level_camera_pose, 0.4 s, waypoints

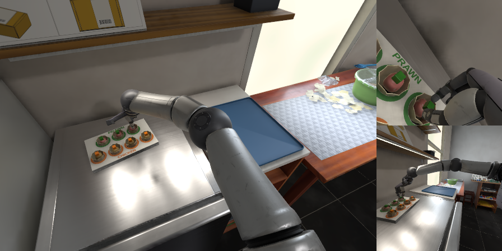R -233 512 523, 0 100 0, -51 0 86, 7, tips 13 25 105, 13 51 106, 5 37 59, -8 34 52. Base. Camera 562, 0 71 71, 100 0 0
R442628381500600500449500586007t500500500i500500500m500500500r500500500 B500500500

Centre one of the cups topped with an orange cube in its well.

R448612372500600500449500586041t500479500i500524499m500500503r500500503
